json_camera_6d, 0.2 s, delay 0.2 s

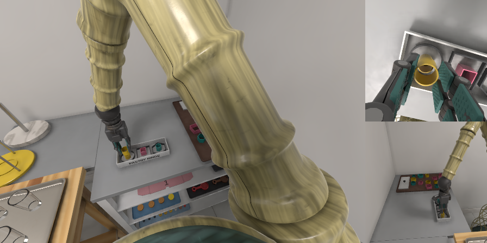R -288 129 699, 1 76 65, 95 -21 23, 33. Base. Head -24 41. Camera 1478, 0 -75 -66
{"arm": {"position": [-0.288, 0.129, 0.699], "rotation": [-0.316, -0.614, 0.724, 0.949, -0.212, 0.234], "gripper": 0.033}, "base": [0.000, 0.000, 0.000], "head": [-0.418, 0.715]}

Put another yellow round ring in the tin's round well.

{"arm": {"position": [-0.289, 0.135, 0.703], "rotation": [-0.316, -0.614, 0.724, 0.949, -0.212, 0.234], "gripper": 0.029}, "base": [0.000, 0.000, 0.000], "head": [-0.417, 0.715]}
